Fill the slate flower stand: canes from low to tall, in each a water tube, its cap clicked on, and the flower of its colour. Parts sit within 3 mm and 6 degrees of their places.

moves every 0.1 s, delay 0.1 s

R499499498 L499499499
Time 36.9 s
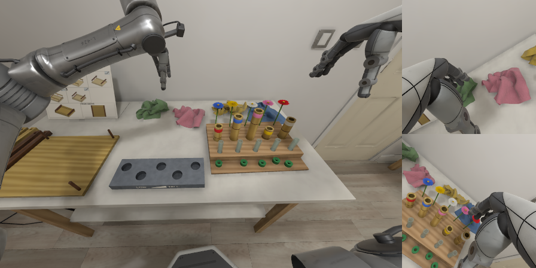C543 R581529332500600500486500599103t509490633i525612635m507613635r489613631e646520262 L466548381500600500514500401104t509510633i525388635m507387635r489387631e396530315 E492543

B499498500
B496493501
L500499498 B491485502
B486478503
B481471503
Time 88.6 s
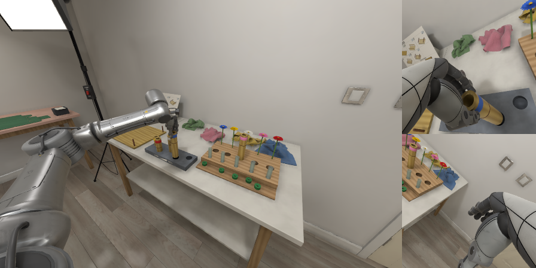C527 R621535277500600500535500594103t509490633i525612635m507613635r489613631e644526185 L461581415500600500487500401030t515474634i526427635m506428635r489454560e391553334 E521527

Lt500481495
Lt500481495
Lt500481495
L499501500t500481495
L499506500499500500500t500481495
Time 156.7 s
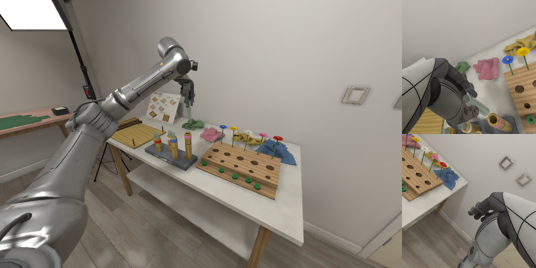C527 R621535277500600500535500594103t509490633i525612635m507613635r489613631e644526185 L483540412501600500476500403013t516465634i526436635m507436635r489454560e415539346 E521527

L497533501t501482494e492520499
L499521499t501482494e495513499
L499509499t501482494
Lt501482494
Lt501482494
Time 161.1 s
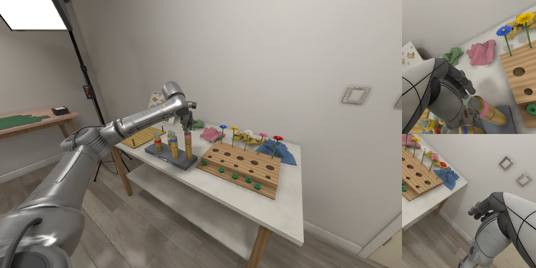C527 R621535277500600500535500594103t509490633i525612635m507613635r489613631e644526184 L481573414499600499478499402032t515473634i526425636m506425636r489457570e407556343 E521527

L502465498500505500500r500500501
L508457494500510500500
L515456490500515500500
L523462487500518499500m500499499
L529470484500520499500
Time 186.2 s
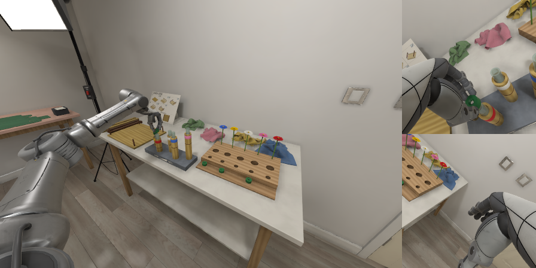C527 R621535277500600500535500594103t509490633i525612635m507613635r489613631e644526185 L432583434500600501453501412019t516466634i526431635m506431635r488453560e389556333 E521527

L499512498t500473490
L500509499t500473490
L500507499t500473490
L500507499t500473490
L500507499t500473490
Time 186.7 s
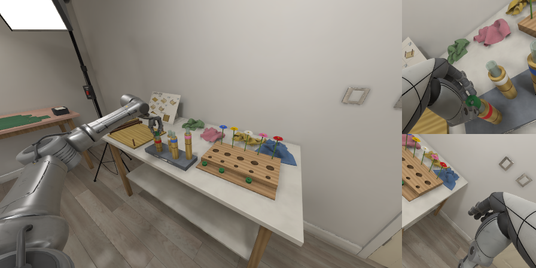C527 R621535277500600500535500594103t509490633i525612635m507613635r489613631e644526185 L431588434499600502453502412019t516466634i526432635m506431635r488453560e388559331 E521527

L500508499t500471489i497514495m500514494
L500511499t501468487i497516495m500516493e500502500
L499513499t501464484i496518493m499518492
Lt502463483
Lt505462482m499519491
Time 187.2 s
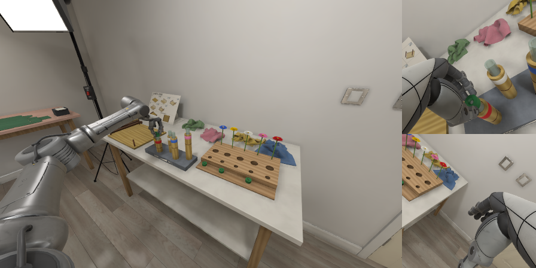C527 R621536278500600500535500594103t509490633i525612635m507613635r489613631e644526185 L431589434500600503453503412018t516466634i526432635m506431635r488453560e387559332 E521527

L499512500t505463482
Lt505463482
L499511500t503471489i498514496m500515494
L499505499t501490498i499505499m500505499
L499499499t500500501i500499500m500499500
L499498499t500501500
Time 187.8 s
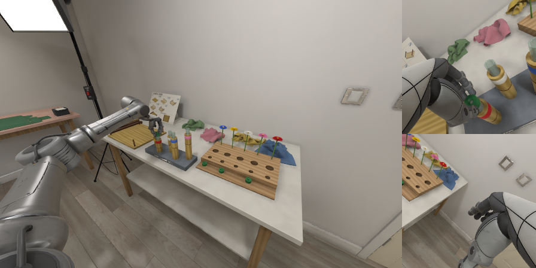C527 R621536278500600500535500594103t509490633i525612635m507613635r489613631e644526185 L432589434500600503453502412020t516466634i525430635m505431635r488453560e387559332 E521527

Li500499500m500499500
Lt500500499i500499500m500499500
Lt500502499i500497500m500497500
Lt499507500i500493500m501493500r500501503
Lt499508500i500491500m501492500r501503507
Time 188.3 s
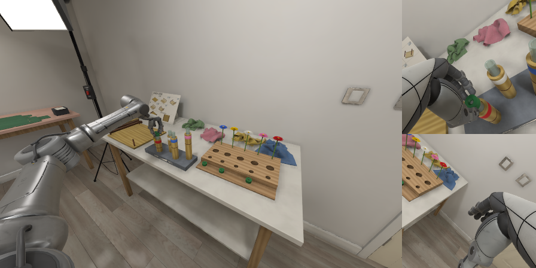C527 R621535277500600500535500594103t509490633i525612635m507613635r489613631e644526185 L432589433500600502453502412026t515469634i525427635m505427635r488453560e387558331 E521527

Li500495500m501496500r501503507
L500498499t500502500i500499500m501500500r500502507
L500492499t500501500m501501500
L500484498i500501500r500500503
L501472495500503500500i500501500
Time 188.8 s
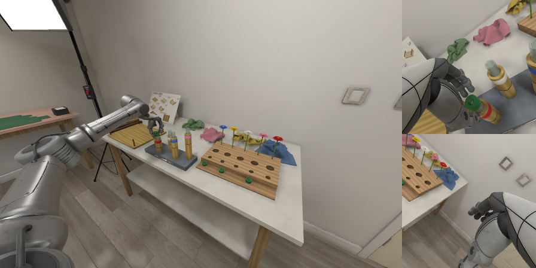C527 R621535277500600500535500594103t509490633i525612635m507613635r489613631e644526185 L432588433500600502453502412038t514476634i525421635m507422635r489457570e387558331 E521527

L505462491500508500500
L512459482500513500500
L519463472500516500500
L526472465499518500500
L531481463499519500500
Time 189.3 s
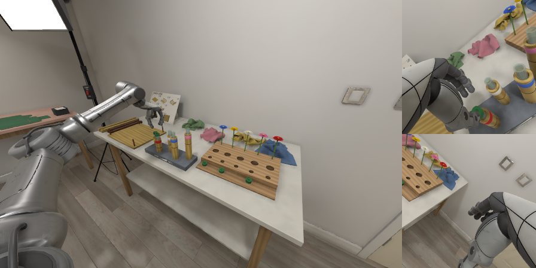C527 R621535277500600500535500594103t509490633i525612635m507613635r489613631e644526185 L437570425499600503437502422038t514476634i525422635m507422635r489457571e386550330 E521527

L536492464499520500500
L538499467499520499500e502500502
L539505469499519499500
L539508472499519500500
L540513475499520500500
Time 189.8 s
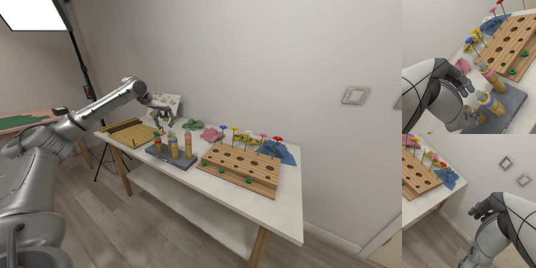C527 R621536277500600500535500594103t509490633i525612635m507613635r489613631e644526185 L454567410500600503416501445038t514476634i525422635m507422635r489457571e386550330 E521527

L541516479499520499500
L540518482499519499500
L539519483499519500500
L538521485499519500500
L538523487499519500500
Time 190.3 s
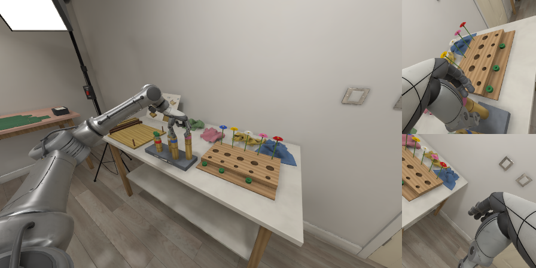C527 R621536277500600500535500594103t509490633i525612635m507613635r489613631e644526185 L475576399500600502403501477038t514476634i525422635m507422635r489457571e394557336 E521527

L539524489500519500500
L539525490500519500500
L538526491500519500500
L538527492500519500500
L539529494500519500500
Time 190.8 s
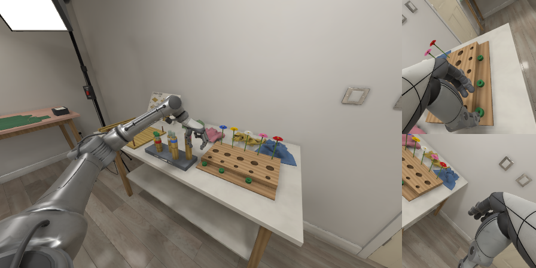C527 R621536277500600500535500594103t509490633i525612635m507613635r489613631e644526185 L495589394500600501401500512038t514476634i525422635m507422635r489457571e410565344 E521527

L539530495500519500500
L540532495500519500500e545512510
L539533495500519500500e547511508
L537533496500517500500e547509506
L532530497500515500500e543509502
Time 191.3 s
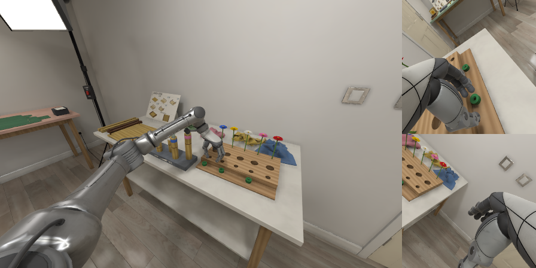C527 R620535277500600500535500594103t509490633i525612635m507613635r489613631e644526184 L516605391500600500411500545038t514476634i525422635m507422635r489457571e432572350 E521527

L522523498501510499500
L512515498501505499500
L504507499
hold
hold
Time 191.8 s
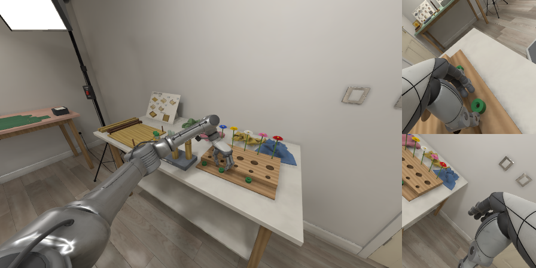C527 R620535277500600500535500594103t509490633i525612635m507613635r489613631e644526184 L527616391500600500419500559038t514476634i525422635m507422635r489457571e445575350 E521527

hold
hold
hold
L497499500
hold
L498500499
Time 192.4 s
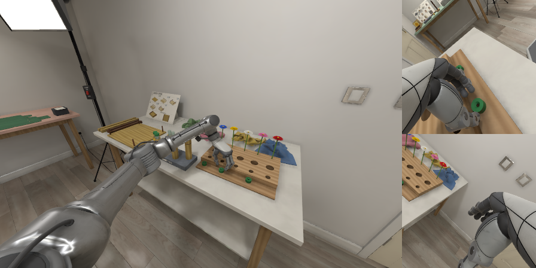C527 R620535277500600500535500594103t509490633i525612635m507613635r489613631e644526184 L527616391500600500419500559038t514476634i525422635m507422635r489457571e445575350 E521527

hold
hold
L498504498t500499500i500501500m500502500
L497509497t501496500i500505500m500505500
L497513498m500505500
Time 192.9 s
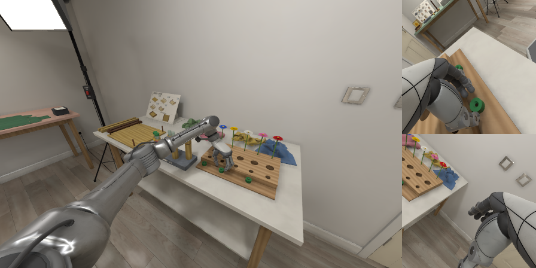C527 R620535277500600500535500594103t509490633i525612635m507613635r489613631e644526185 L526617390500600500419500559037t514476634i525423635m507423635r489457571e444576350 E521527

L498512499i500505500m500505500
L499507499t500497501i500505500m500505500
L499502499i500505500m500505500
Lt501496500i500505500m500506500
Lt500500499i500505500m500501500
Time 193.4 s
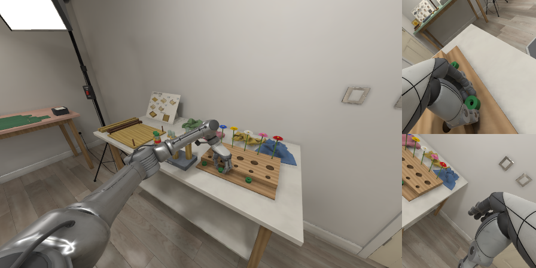C527 R620535277500600500535500594103t509490633i525612635m507613635r489613631e644526185 L526622390500600500419500559024t515471635i526431635m507431636r489457571e444579349 E521527

Li500505500
Lt501492498i500502499m499505498
Lt502479495i499506497m499510496r500500498
Lt503476494i498507497m499511496r500500497
Lt502478494i498509497r500500497
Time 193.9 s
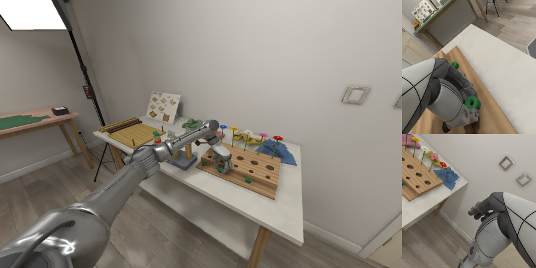C527 R620535277500600500535500594103t509490633i525612635m507613635r489613631e644526184 L526622390500600500419500559021t515470634i526433635m506432635r489456570e444579349 E521527

Lt502479494i498510497m500511496r500500497
Lt502479494r500500497
Lt502478493m500511495r500500497
L499498499t502477493i498511497r500499497
L499493499t502477493r500499497
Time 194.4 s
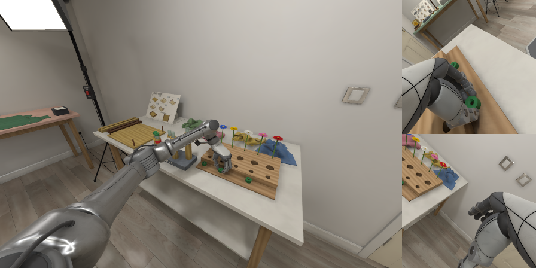C527 R620535277500600500535500594103t509490633i525612635m507613635r489613631e644526185 L526621390500600500419500559020t515469634i525433635m507433635r489456565e444579349 E521527

L498485500500499500500t502477492i498511496r500499497
L496472501500495500500t502477492m500511495
L492461503500490500500t502476492i499512496m500512495r500499498
L486453506500486500500t502476492
L480451509500483500500t502474491i498513495m499513494r500498499e477476502
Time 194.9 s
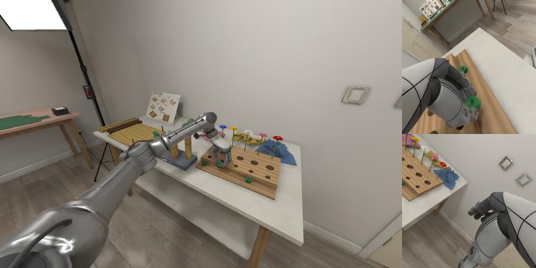C527 R620535277500600500535500594103t509490633i525612635m507613635r489613631e644526184 L523606392500600500412500548020t515469634i526433635m507433635r489455561e439572351 E521527

L476453512500482500500t502472490i497514495m499514494
L473455514500481500500t502472490
L471458515499481500500t502472490
L470460516500481500500t502472490
L470463517500482499500t502472490
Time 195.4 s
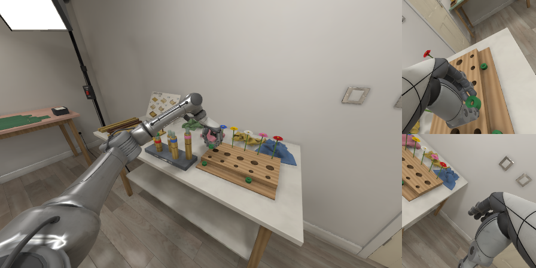C527 R620535277500600500535500594103t509490633i525612635m507613635r489613631e644526185 L511586398500600500402500519020t515469634i526433635m508433635r489453560e428563350 E521527

L469465516500482499500t502472490
L468467517500481500500t502472490
L467468517500481500500t502472490
L466469518500482500500t502472490
L466471518501482500500t502472490
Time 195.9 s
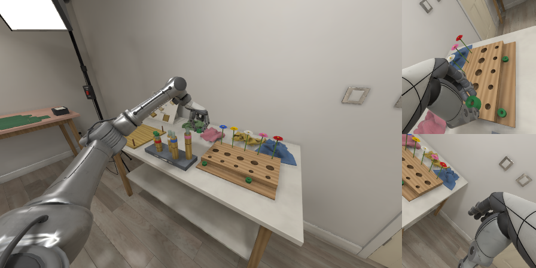C527 R621535277500600500535500594103t509490633i525612635m507613635r489613631e644526185 L494567409500600500402500483020t515469634i526433635m508433635r489453560e416552347 E521527

L465473519501481501500t502472490e487482494
L464474520500481501500t502472490e489480494
L462476521500481500500t502472490
L461478521501481500500t502472490
L459483522501481500500t502472490
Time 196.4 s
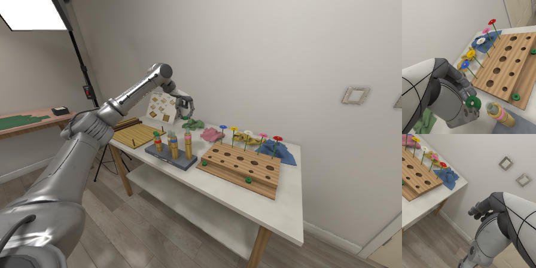C527 R621535277500600500535500594103t509490633i525612635m507613635r489613631e644526185 L477555419500600500412500453020t515469634i526433635m508433635r489453560e411545345 E521527

L457487523500482500500t502472490
L459497522500483501500t502472490
L462507521501484501500t502472490
L469522517501484501500t502472490
L478533511501485501500t502472490
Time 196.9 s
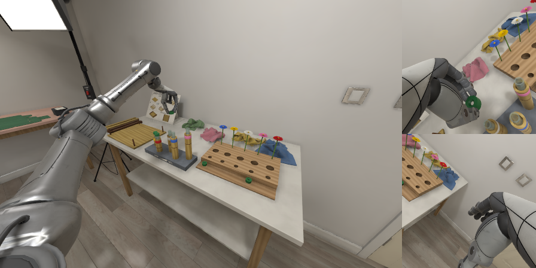C527 R621535277500600500535500594103t509490633i525612635m507613635r489613631e644526185 L456553430500600500430500428020t515469634i526433635m508433635r489453560e407541342 E521527

L488541505501486500500t502472490
L494541502501488500500t502472490
L498533500500493500500t502472490e491513496
L500521499t502472490e497508499
L500509498t502472490e499505499
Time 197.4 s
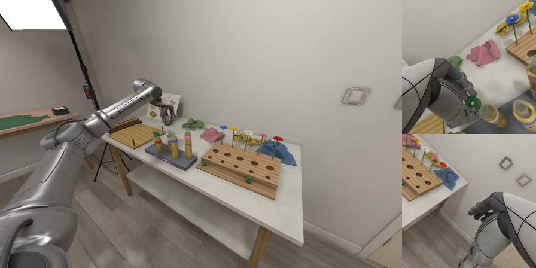C527 R621536277500600500535500594103t509490633i525612635m507613635r489613631e644527184 L452573433500600500446500416020t515469634i526433635m508433635r489453560e399551339 E521527

L500503498t502472490
Lt502472490
Lt502472490
Lt502472490
Lt502472490
Lt502472490
L501499498t502472490
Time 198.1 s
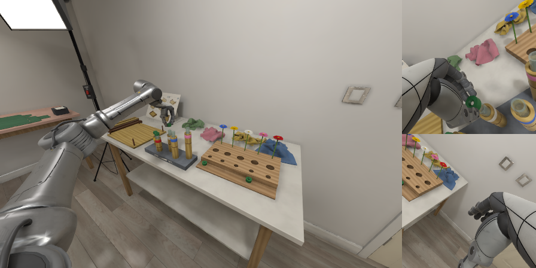C527 R621534277500600500535500594103t509490633i525612635m507613635r489613631e644525184 L452573433500600500446500416020t515469634i526433635m508433635r489453560e398551339 E521527

Lt502472490
Lt502472490
Lt502472490
Lt502472490
L499502499501500500500t503465485i497517493m498517491
L500506499501500501500t503463484i497518493m498518491
L500510499502500501500t503463484i497519493
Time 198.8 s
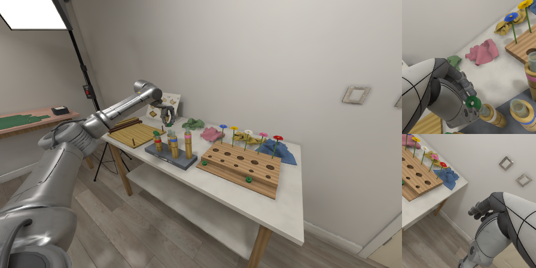C527 R621534277500600500535500594103t509490633i525612635m507613635r489613631e644525184 L452573433500600500446500416019t515469634i526433635m507433635r489453560e398551339 E521527

L500514500503500501500t503463484
L499514500503500501500t503464484i497519492
L499512499t503464484m500519491
L499508499t503464484
L499508499t503464485
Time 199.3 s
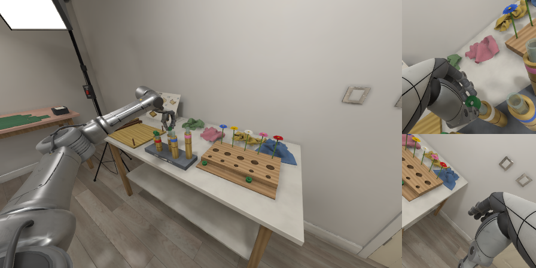C527 R621534277500600500535500594103t509490633i525612635m507613635r489613631e644525184 L452580433498600504446502416019t516468634i527433635m506433635r489453560e396554337 E521527

L500507499t503464484
L500507499t503464484
L500510499t503464484
L500512499t503464485
L500513500t503463484
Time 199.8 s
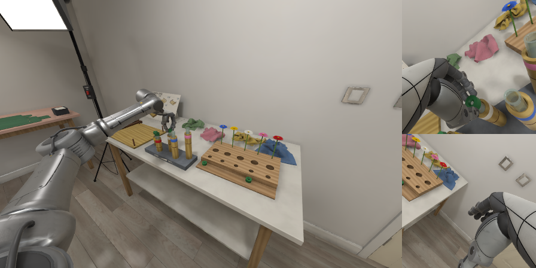C527 R621535277500600500535500594103t509490633i525612635m507613635r489613631e644525185 L452582434498600505446503416019t515468634i527434635m507433635r489453560e395556338 E521527

L499512500t504462483i496518493
Lt504462483
Lt504462483
Lt504462483
L499508500t502480494i498509497m499510496
L500502499t500500501i500501500m500501500
L500499499t500501500i500499500m500499500
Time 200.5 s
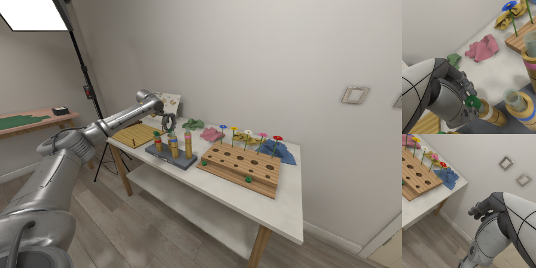C527 R621535278500600500535500594103t509490633i525612635m507613635r489613631e644525185 L452582434498600505446503416019t515469634i527433635m507433635r489453560e396556338 E521527

hold
L499499499t500499499i500499500m500499500
L499499498500500500500t500500499i500499500m500499500
Lt499503500i500495500m500495500
Lt499507500i499490500m500490500r500502505
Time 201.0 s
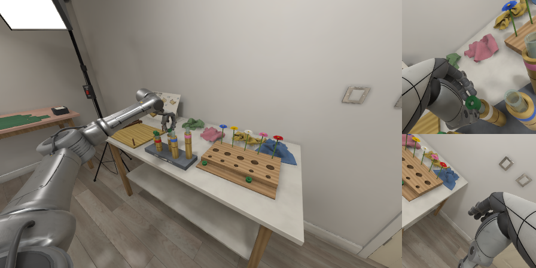C527 R621534277500600500535500594103t509490633i525612635m507613635r489613631e644525185 L452582433498600504446502416024t515471634i527431635m507431635r489453560e396556337 E521527

Lt499505500i499493500m500491500
Lt500502500m500496500r500501506
L500495499t500501500i500499500m500499500r500501506
L500489499i500499500r500501505
L501479498500502500500t500500501r500501504
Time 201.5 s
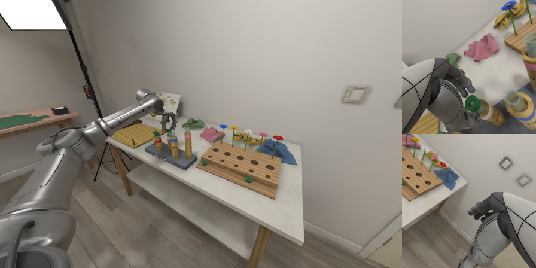C527 R621534277500600500535500594103t509490633i525612635m507613635r489613631e644525184 L452581433498600504446502416038t514477634i526423635m507422635r489455567e396555337 E521527

L503468495500504500500
L511463489500508500500t500499500
L521465482500512500500
L532474475499514500500e508488504
L539484471499516500500
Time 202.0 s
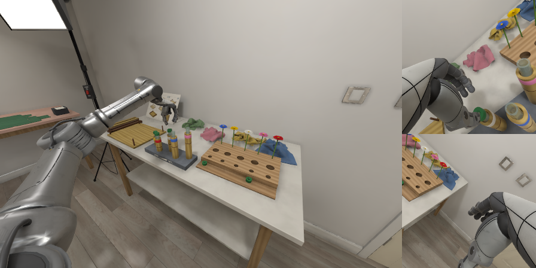C527 R621534277500600500535500594103t509490633i525612635m507613635r489613631e644525184 L457567429498600504437502422038t514476634i526422635m507422635r489456571e398549339 E521527

L544493469499518500500
L546501469499519500500
L547506470499519500500
L547510471499519500500
L546513473499519500500
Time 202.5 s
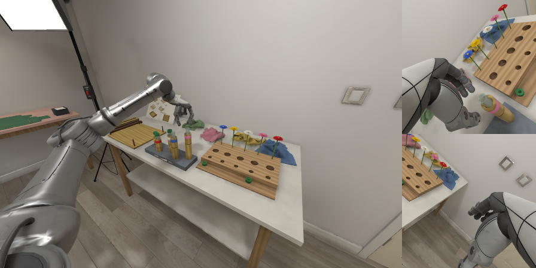C527 R621535277500600500535500594103t509490633i525612635m507613635r489613631e644526185 L479565414499600504416501446038t514476634i526422635m507422635r489456571e403550342 E521527

L545515474499519500500
L544517475499520500500
L543518476499520499500e527510511
L543520476499519499500e528511510
L542521477499519500500e530513509
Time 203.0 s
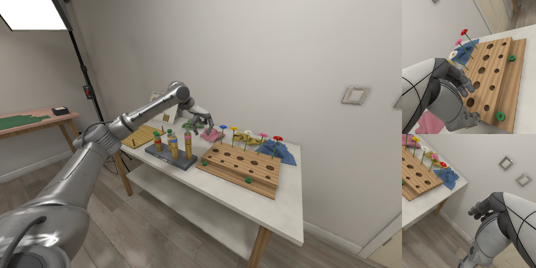C527 R621535277500600500535500594103t509490633i525612635m507613635r489613631e644526185 L505574400499600503402500482038t514476634i526422635m507422635r489456571e417556348 E521527

L541524477499519500500e533514509
L541525478499519500500
L540526478499519500500
L540528478499519500500
L540530478499519499500
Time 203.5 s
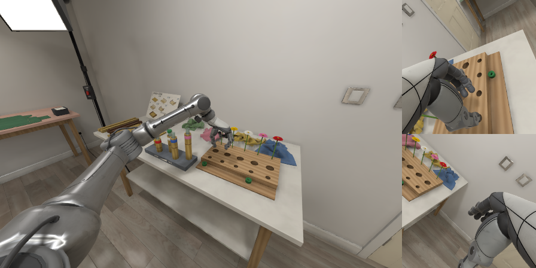C527 R620536277500600500535500594103t509490633i525612635m507613635r489613631e644526185 L525586390499600502401499513038t514476634i526422635m507422635r489456571e431563351 E521527

L540531478499518499500
L539533478500518500500
L537534478500517500500
L534533479500516500500
L530533481500514499500
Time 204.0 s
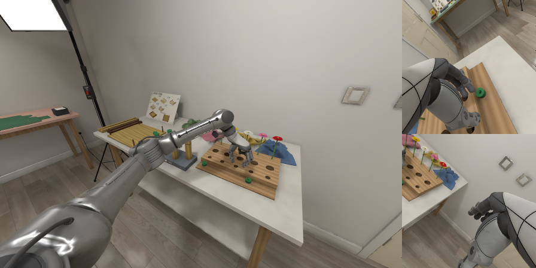C527 R620536277500600500535500594103t509490633i525612635m507613635r489613631e644526185 L546604379499600500411499545038t514476634i526422635m507422635r489456571e451571351 E521527

L523528486500511499500
L514521491500506500500
L506511495
hold
hold
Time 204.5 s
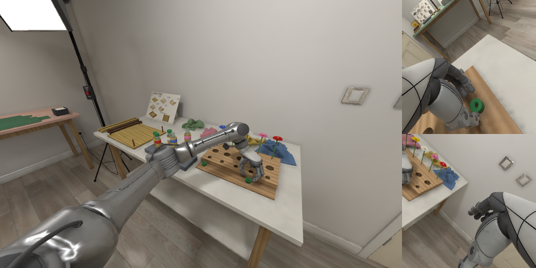C527 R620536277500600500535500594103t509490633i525612635m507613635r489613631e643526185 L557617373499600500419500559038t514476634i526422635m507422635r489456571e463577349 E521527

hold
L499499499
L499502499t500497500i500503500m500504500
L498507499t501495500i500504500m500505500e501501500
L498511499500500499500i500504500m500505500
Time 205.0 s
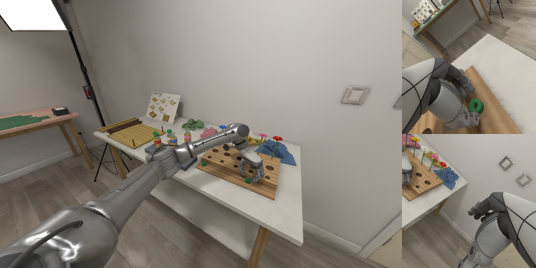C527 R620536277500600500535500594103t509490633i525612635m507613635r489613631e644526185 L557618372499600500419500559035t514475634i526424635m507424635r489456571e463577349 E521527

L498512499t501496500i500504500m500505500
L499509499t501497500i500504500m500505500
Lt501497500i500504500m500505500
Lt500501500i500504500m499500500
Li500504500
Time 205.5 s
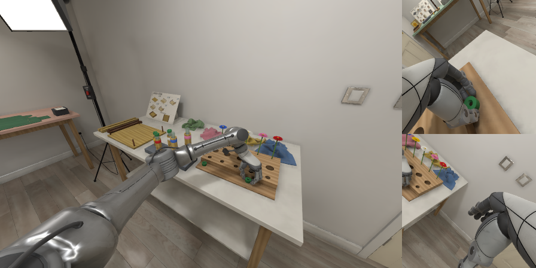C527 R620535277500600500535500594103t509490633i525612635m507613635r489613631e644526185 L557622372500600500419500559025t515471634i526431635m507430636r489456571e463579348 E521527

Li500504500
Li500504500
Li500502500
Lt501491498i499503499m500504498r500500499
Lt501485496i498504498m500507497r500500497
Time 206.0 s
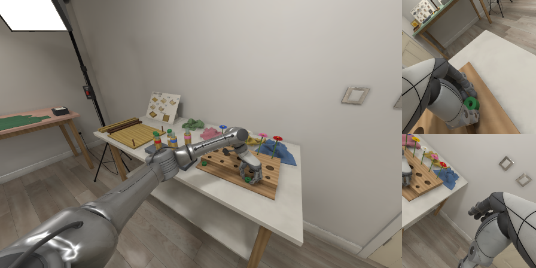C527 R620535277500600500535500594103t509490633i525612635m507613635r489613631e644526185 L557622372500600500419500559024t515472634i526435635m506429635r489456571e463579348 E521527

Lt501486497m500506498
Lt501486497i499507498m500507498r500500497
Lt501484495i499508497m500508497r500500497
Lt501483495i499509497m500510497r500500497
Lt501481494i498510497m500511496r500500497
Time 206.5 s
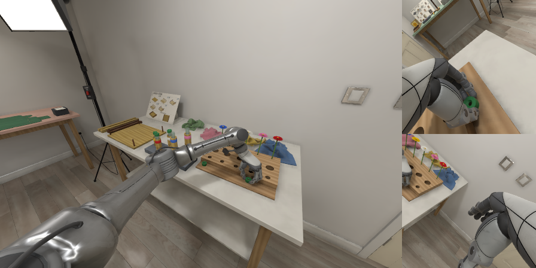C527 R620535277500600500535500594103t509490633i525612635m507613635r489613631e644526185 L557622372500600500419500559019t516468634i525435635m506430635r489456567e463579348 E521527

Lt501481494r500499497
L498499500t501480494m500511496r500499497
Lt501480494r500499497
Lt501479493m499512495
Lt501479493i499510496r500499498
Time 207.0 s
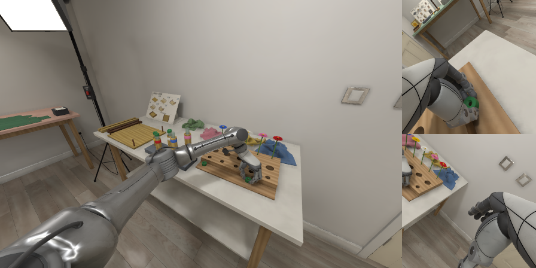C527 R620535277500600500535500594103t509490633i525612635m507613635r489613631e644526185 L557622373500600500419500559019t516468634i525436635m507431635r489455562e463579348 E521527

Lt501478493
L498499499t501477493m500513495r500499499
L498493499t501477492i498510497
L497484500t501476492
L491471504500496500500t501476491m500514494
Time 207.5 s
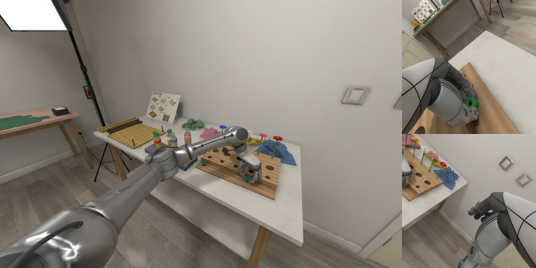C527 R620535277500600500535500594103t509490633i525612635m507613635r489613631e644526184 L557620372500600500419500559018t516468634i526436635m507431635r489454560e462579348 E521527

L484461508500491500500t501475491i498511496
L475455512500486500500t501475491
L469454514500484500500t501475491m499515494
L465455515500483500500t501475491e464477505
L464457515499483500500t501475491
